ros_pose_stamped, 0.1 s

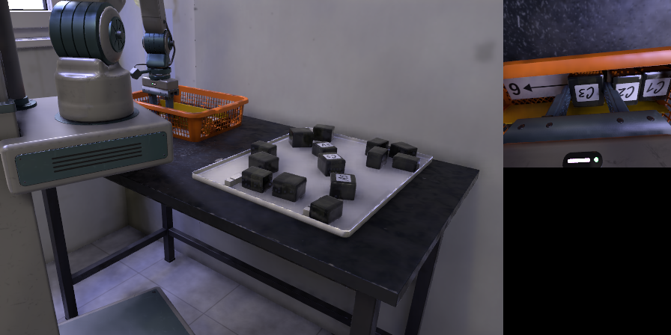R 327 299 37, 0 0 -100, -35 94 0, 54. Base. Camera -158 -853 379, 54 75 -38, 82 -58 3
pose: {position: {x: 0.3267, y: 0.2993, z: 0.0371}, orientation: {x: 0.176, y: -0.984, z: -0.001, w: 0.000}}
gripper: {position: 0.0544}
base: {forward: 0.0000, left: 0.0000, turn_left: 0.000}

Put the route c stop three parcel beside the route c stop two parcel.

pose: {position: {x: 0.3268, y: 0.2995, z: 0.0370}, orientation: {x: 0.176, y: -0.984, z: 0.000, w: 0.000}}
gripper: {position: 0.0644}
base: {forward: -0.0001, left: 0.0000, turn_left: 0.000}
